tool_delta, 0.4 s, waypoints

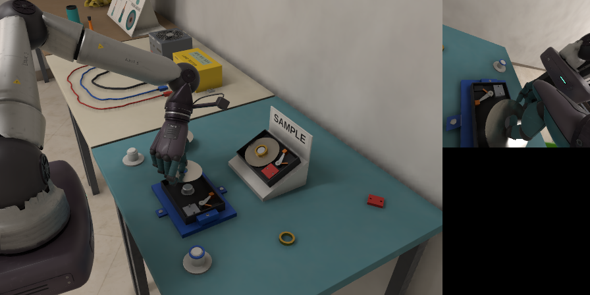R -106 597 714, -2 100 -9, -23 -9 -97, 19, tips 16 21 107, 17 66 108, 6 44 67, -10 42 60, -22 41 54. Base. Camera 668, 0 58 82, 100 1 0

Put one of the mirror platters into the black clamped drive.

R514504521499500500497t499501499i500496499m500500500r500500500l500500500 B499500500
